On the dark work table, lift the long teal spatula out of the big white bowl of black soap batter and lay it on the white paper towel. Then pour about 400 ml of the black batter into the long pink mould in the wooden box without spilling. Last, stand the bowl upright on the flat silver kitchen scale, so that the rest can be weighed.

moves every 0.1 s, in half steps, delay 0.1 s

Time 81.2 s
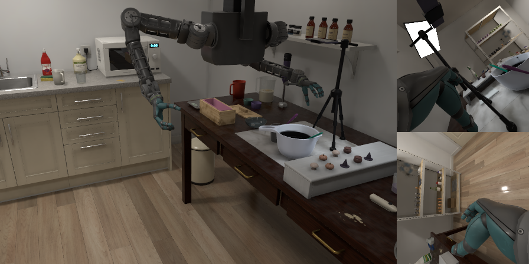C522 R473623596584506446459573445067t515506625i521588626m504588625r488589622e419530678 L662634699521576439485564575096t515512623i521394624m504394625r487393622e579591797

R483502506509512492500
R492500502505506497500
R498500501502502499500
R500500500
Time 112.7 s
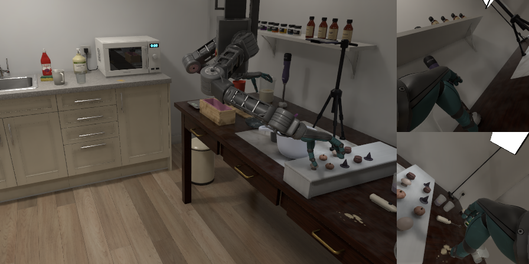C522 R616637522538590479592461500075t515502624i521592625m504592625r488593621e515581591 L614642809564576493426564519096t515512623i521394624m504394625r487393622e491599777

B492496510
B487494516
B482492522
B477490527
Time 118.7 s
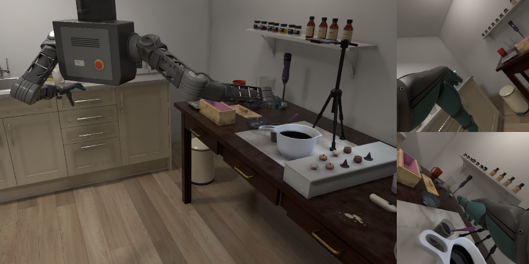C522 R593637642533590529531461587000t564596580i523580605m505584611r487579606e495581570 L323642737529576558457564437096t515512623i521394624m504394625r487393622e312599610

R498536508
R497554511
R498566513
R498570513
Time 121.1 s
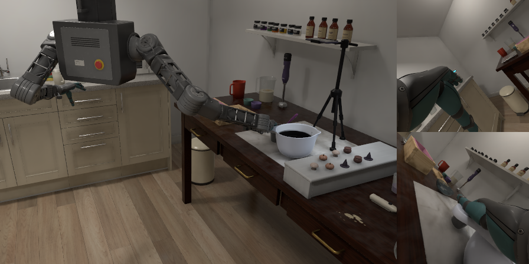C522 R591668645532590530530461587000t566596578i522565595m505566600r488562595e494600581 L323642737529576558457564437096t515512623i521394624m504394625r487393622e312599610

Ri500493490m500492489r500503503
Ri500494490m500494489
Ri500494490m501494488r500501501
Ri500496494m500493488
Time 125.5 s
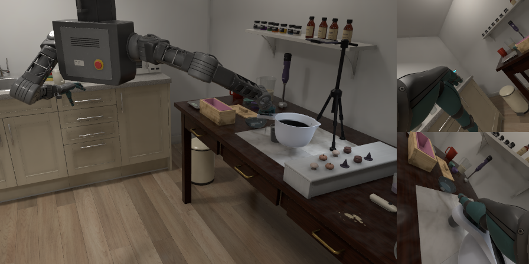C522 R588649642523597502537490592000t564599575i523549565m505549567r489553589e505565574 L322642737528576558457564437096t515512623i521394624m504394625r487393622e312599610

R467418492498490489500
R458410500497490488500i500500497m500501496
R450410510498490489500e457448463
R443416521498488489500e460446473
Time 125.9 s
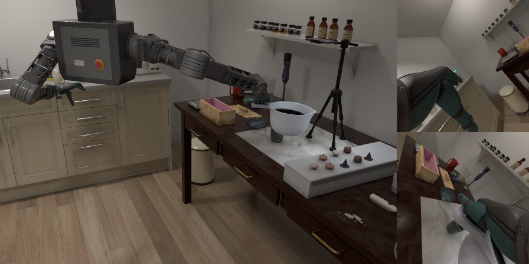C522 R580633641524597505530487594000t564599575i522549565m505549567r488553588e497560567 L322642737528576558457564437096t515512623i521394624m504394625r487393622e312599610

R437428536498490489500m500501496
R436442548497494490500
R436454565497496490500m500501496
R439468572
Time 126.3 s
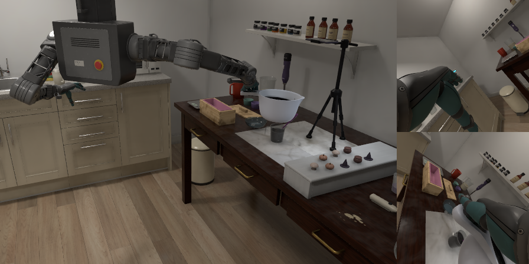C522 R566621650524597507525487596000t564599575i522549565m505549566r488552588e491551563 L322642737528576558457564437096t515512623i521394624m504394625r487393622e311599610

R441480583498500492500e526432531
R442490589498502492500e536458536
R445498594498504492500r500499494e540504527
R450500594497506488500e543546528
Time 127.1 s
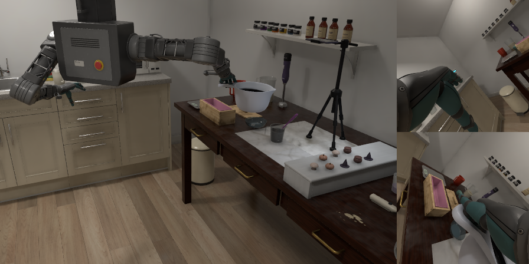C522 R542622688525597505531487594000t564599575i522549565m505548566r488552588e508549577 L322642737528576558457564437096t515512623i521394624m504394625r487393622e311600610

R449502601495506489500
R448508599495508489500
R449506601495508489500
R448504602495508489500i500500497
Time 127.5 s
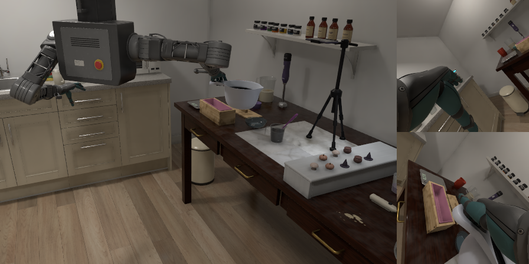C522 R532624709526596504536486592000t564599575i522549565m505548566r488552588e521556595 L322642737528576558457564436096t515512623i521394624m504394625r487393622e312599610

R447506601495508489500
R445508599495508491500
R447510598495510491500e514514639
R447508601494510490500e504510641
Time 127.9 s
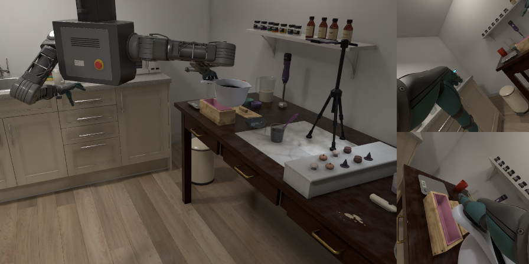C522 R521627730526597502542487590000t564599575i522549564m505548566r488552588e528560621 L322642737528576558457564436096t515512623i521394624m504394625r487393622e312599610

R445508602495510489500e491514639
R444508600494510490500e479516635
R444510600495510491500m500501496e466516633
R445508602495510491500e456516628
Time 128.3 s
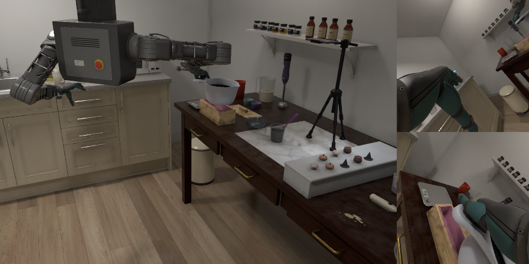C522 R509631751527596500549486586000t564599575i522549564m505548566r488552588e527563649 L322642737528576558457564436096t515512623i521394624m504394625r487393622e312599610

R447510601494508490500e446518622
R445508599494508490500r500499494e437514616
R446504596495508491500e430512608
R449500592497508495500e429508595
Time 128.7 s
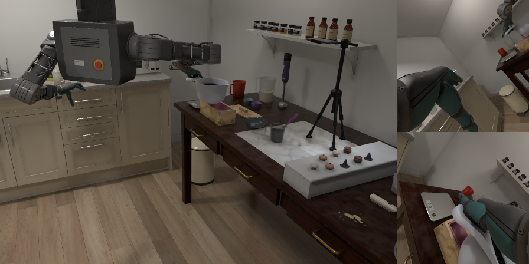C522 R498634772527596499554486583000t564599575i522549564m505548566r488551587e517568673 L323642737528576558457564436096t515512623i521394624m504394625r487393622e312599610

R456496585498508497500e431504579
R461490578500506500500e436506565
R466482570502504503500e446504549
R469478561503502505500e456496539
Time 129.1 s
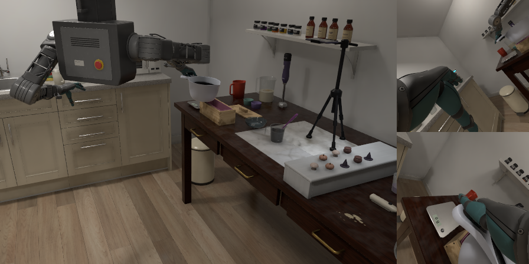C522 R488635789522598501559486579000t564599575i522549564m505548566r488551587e504570688 L322642737528576558457564436096t515512623i521394624m504394625r487393622e312599610

R476472550505502504500e467492527
R482470539505500504500e476494519
R487474529503500505500e483492515
R490478522500500504500e487490510
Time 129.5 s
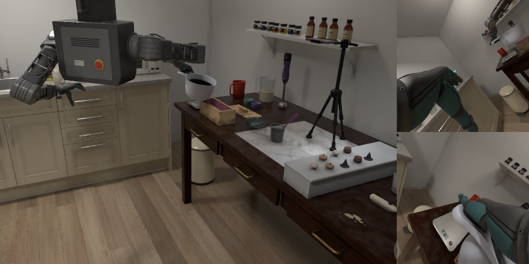C522 R483631799513599508561486578000t564599575i522549564m505548566r488551587e498571693 L323642737528576558457564436096t515512623i521394624m504394625r487393622e312599610

R493480516499500498500e489488509
R497484511497500495500e490492506
R499488505493500493500e488494507
R501490502490500492500e490492506
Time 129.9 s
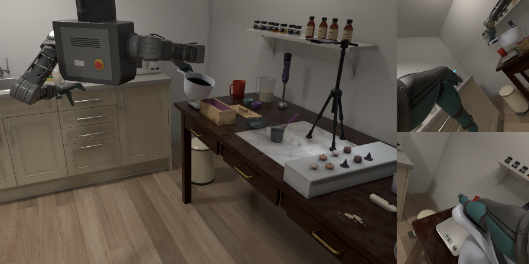C522 R482629802508599512562486577000t564599575i522549564m505548566r488551587e497571694 L322642737528576558457564436096t515512623i521394624m504394625r487393622e311599610

Re494492506
R503492501490500492500m500501496
hold
hold
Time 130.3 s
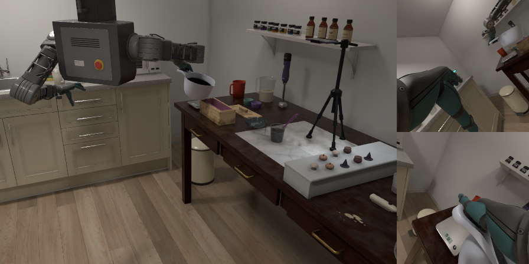C522 R482629802509599510562487577000t564599575i522549564m505548566r488551587e497571695 L323642737528576558457564436096t515512623i521394624m504394625r487393622e311599610

R501492502492500491500
hold
R502486503494500494500
R506478506499500498500e507492493
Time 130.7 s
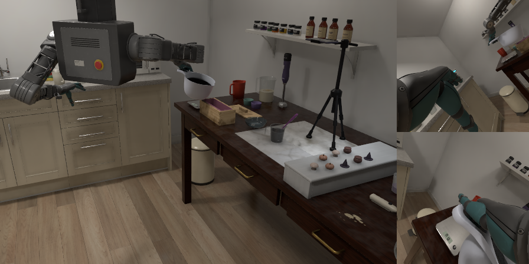C522 R482629802509599510562487578000t564599575i522549564m505548566r488551587e496571695 L322642737528576558457564436096t515512623i521394624m504394625r487393622e311599610

R509474506504500502500e518492487 Le501498502
R510472505505498504500r500499494e517492482
R511468507506498506500e517488482
R513474506505498504500e517494482
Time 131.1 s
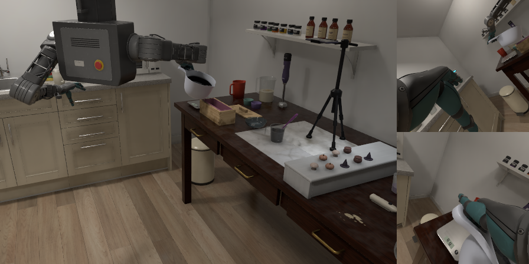C522 R483625804502598517562485577000t564599575i522548564m505548565r488551587e500571692 L323642737529576558457564436096t515512623i521394624m504394625r487393622e311599610

R513470506506500506500m500501496e516492481
R515472505506500506500e516492481
R513472502506498506500i501500497e516492481
R511474498502500503500e515492482
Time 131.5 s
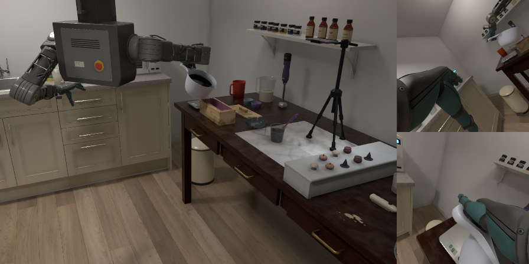C522 R485621805492596526563484576000t564599575i522548564m505548565r488551587e504571688 L322642737528576558457564436096t515512623i521394624m504394625r487393622e311600610

R510478497501500502500e511492484
R508480498501500502500e511490484
R510482497500500500500m500501496e511490487
R508484498497500499500r500499494e509492488
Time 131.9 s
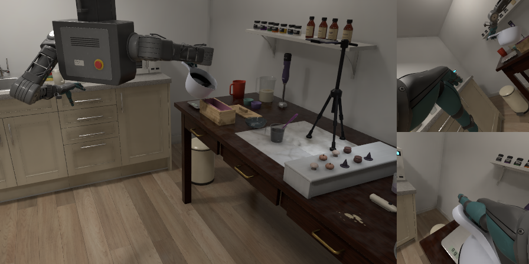C522 R486618804485594532564484575000t564598576i523548563m505548565r488551586e508571684 L322642737528576558457564436096t515512623i521394624m504394625r487393622e311599610

R506484499497500499500e506490491
R504486500e503492493
R503490498494500494500i500500497r500499495e501494497
R502490499494500494500e501492497
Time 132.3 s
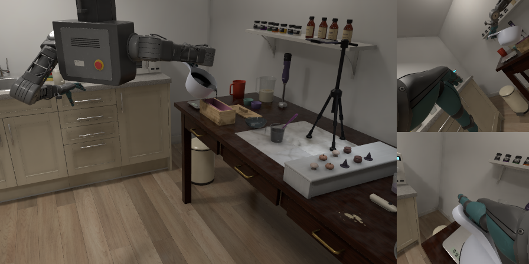C522 R487617804482592534564484575000t564598576i523548563m505548564r488551585e509572682 L323642737528576558457564436096t515512623i521394624m504394625r487393622e311599610

R503490501e503490498
R504490500495500496500e502488496
R504488500r500499495e502488496
Re503492498
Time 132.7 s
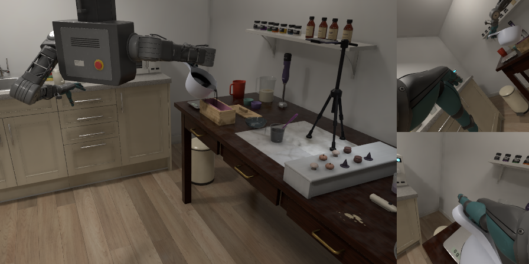C522 R487617803480591536564485575000t564598576i523548563m505548564r488550585e510572682 L322642737528576558457564436096t515512623i521394624m504394625r487393622e311599610

R503490501494502494500e499494498
R504490500495502496500r500499495e501494497
R504490500e502492496
R504490500494500494500e501490497
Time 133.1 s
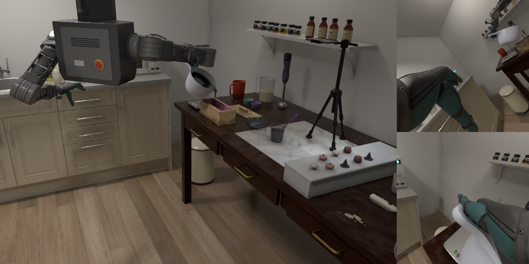C522 R488616803479591537565485574000t564598576i523548563m505548564r488550585e510572681 L322642737528576558457564436096t515512623i521394624m504394625r487393622e311599610

R503488501495500496500e501490497
R503490501r500499495e503490498
R503492498494500494500e502494496
Re505492497
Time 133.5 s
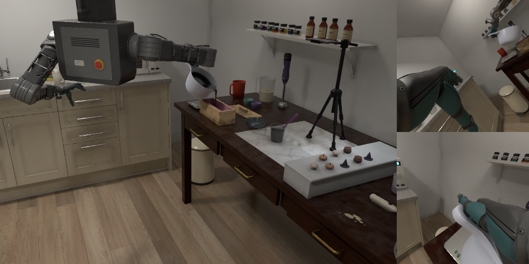C522 R488616803478590537565485574000t565598576i523548563m505548564r488550585e511572680 L323642737529576558457564436096t515512623i521394624m504394625r487393622e312599610

R504490500495500496500e502490496
R504488500e502490496
R504490500495500496500r500499495e502492496
R504492500m500500497e501492497
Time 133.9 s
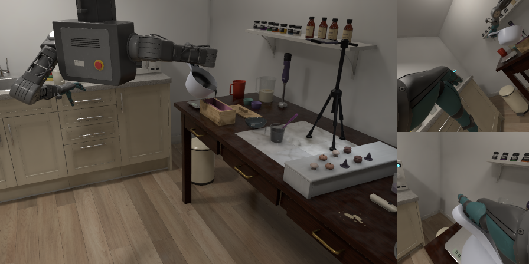C522 R488615802477589538565485574000t565598576i523548563m505548564r488550585e512572679 L323642737529576558457564436096t515512623i521394624m504394625r487393622e311599610

R504490500497500495500e502488496
R504490500e502490496
R504492500494500494500i500500497m500501497e501492497
Rr500499495e498492501
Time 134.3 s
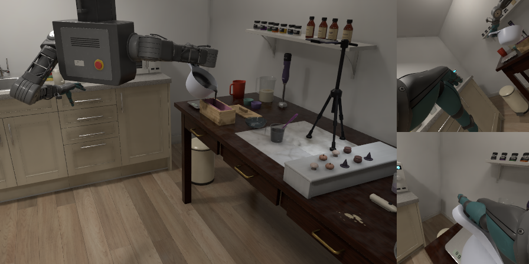C522 R489615802476588540565485574000t565598576i523548563m505547563r488550584e512572678 L323642737528576558457564436096t515512623i521394624m504394625r487393622e311599610

Re501492502
R500492500e500490500
Rm500501497r500499496e499490503
Re501492502
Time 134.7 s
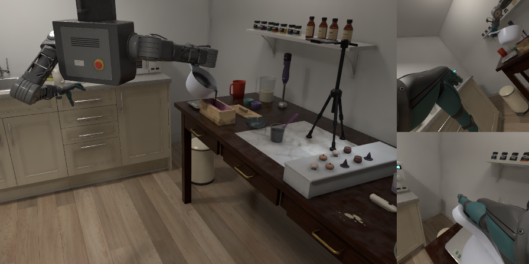C522 R489615802475589540565485574000t565598576i523548562m505548563r488549584e512572678 L323642737529576558457564436096t515512623i521394624m504394625r487393622e312599610

Re501492502
Re501492502
Rr500499496e501492502
R504492502e498490501
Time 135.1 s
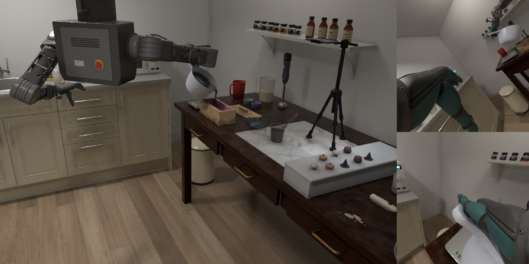C522 R489615802476589539565485574000t565598576i523548562m505548563r488549584e512572678 L323642737528576558457564436096t515512623i521394624m504394625r487393622e311599610

R505492504e498490501
Re498490504
Rm500501497r500499496e501494502
Re501494502
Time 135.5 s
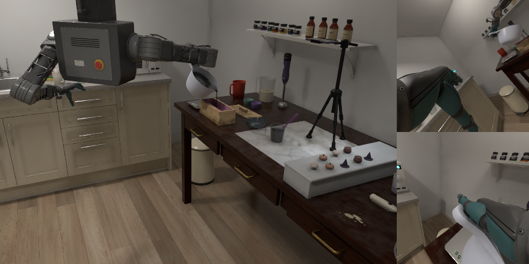C522 R489614802476589539565485574000t565598576i523548562m505548563r488549584e512572678 L323642737529576558457564436096t515512623i521394624m504394625r487393622e311599610

Re500494500
Re500494500
Re500494500
Rr500499496e500494500
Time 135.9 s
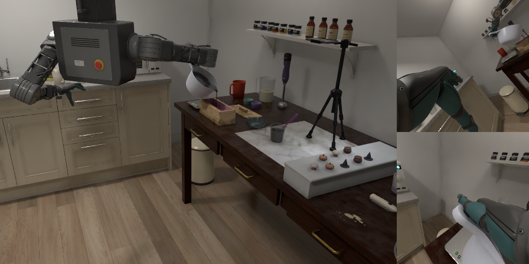C522 R489614802476589539565485574000t565598576i523547562m505548562r488549583e512572678 L323642737528576558457564436096t515512623i521394624m504394625r487393622e311599610

Re500494500
Re500494500
R501494502497500495500e498496501
R499494503e499496498
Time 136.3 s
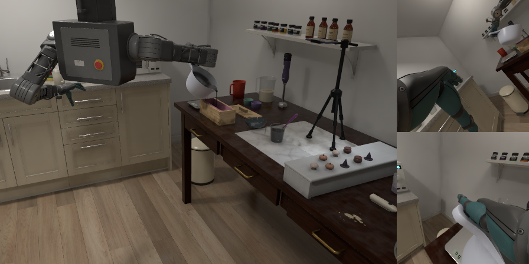C522 R489614803476589540565485574000t565598576i523547562m505548562r488548583e512572678 L323642737528576558457564436096t515512623i521394624m504394625r487393622e311599610

R499494503i500501497m500501497r500499496e499494498
R499492503496500493500e498494501
R499492503497500495500e500492500
R499494503497500495500m500501497r500499496e500492500
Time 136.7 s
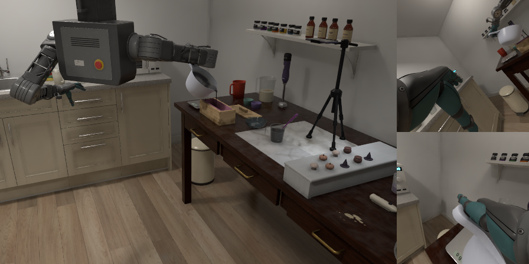C522 R489614803475588541565484574000t565598576i523548561m505548562r488548583e512573678 L323642737528576558457564436096t515512623i521394624m504394625r487393622e311599610

R500494504497500495500e499496498
Re498494501
R499492503497500495500m500501497r500499496e498496501
Re502494499
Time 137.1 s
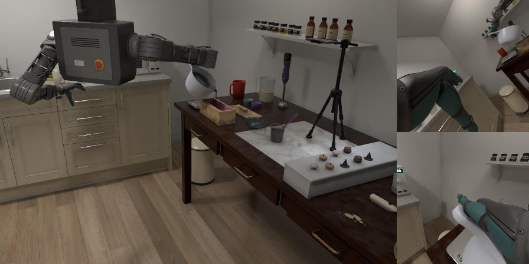C522 R488614804475587543565483574000t565598576i523548561m505548562r488548582e512573678 L323642737528576558457564436096t515512623i521394624m504394625r487393622e311599610

R502492499497500495500e500496500
Rr500499496e503492498
R504492500i500501497m500501497e502490496
R504492500495500496500r500499496e502490499
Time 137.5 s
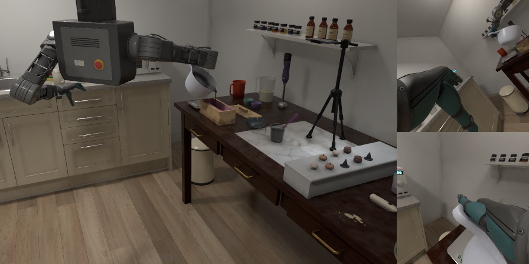C522 R488614803474586544565482574000t565598576i523548561m505548561r488547582e512574678 L323642737528576558457564436096t515512623i521394624m504394625r487393622e311599610

R504492500e503490498
R504492500495502496500m500501497r500499496e502490496
R504492500e502490496
R504490500498500497500r500499496e504490495
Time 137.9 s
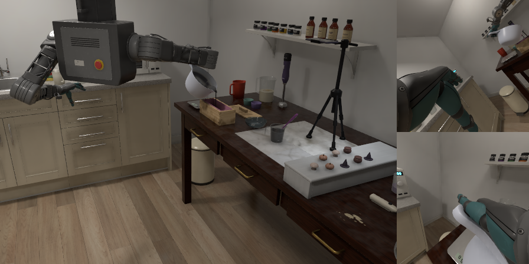C522 R489614803473585545566482573000t565598576i523548560m505548561r488547581e513574677 L323642737528576558457564436096t515512623i521394624m504394625r487393622e311599610

Re504494495
R503492498495500496500m500501497r500499497
R502492499495500496500
R503492498
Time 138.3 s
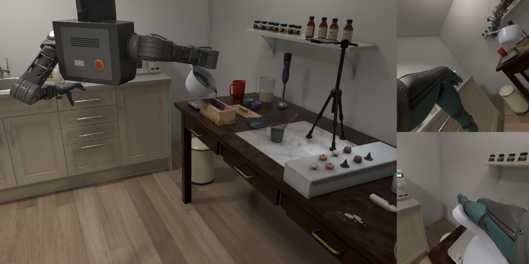C522 R489613803472584546566482573000t565597577i523548560m505548560r488546581e513573676 L323642737528576558457564436096t515512623i521394624m504394625r487393622e312599610

R503494498495500496500r500499497
hold
R501494502
hold
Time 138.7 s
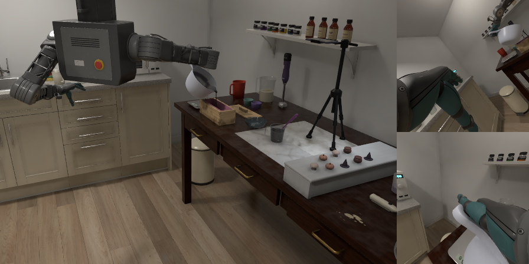C522 R489613803472584547566482573000t565597577i523548560m505547560r488546580e514574676 L323642737529576558457564436096t515512623i521394624m504394625r487393622e311599610

Rr500499497
Ri500501497
hold
hold
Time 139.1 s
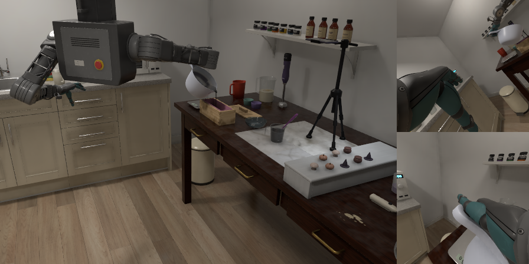C522 R489613803472584546566482573000t565597577i523548560m505547560r488545580e514574676 L323642737528576558457564436096t515512623i521394624m504394625r487393622e311599610

Rm500501497r500499497
R501492502497500495500
hold
R501492502497500495500r500499497
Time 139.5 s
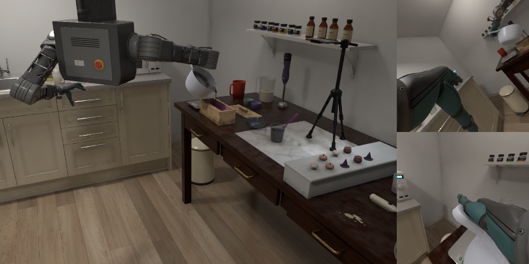C522 R489613803472584547566481573000t565597577i522548560m505547559r488545580e514574676 L323642737528576558457564436096t515512623i521394624m504394625r487393622e311599610

hold
R501494502498500497500
R501494502r500499497
R501494502497500495500m500501497
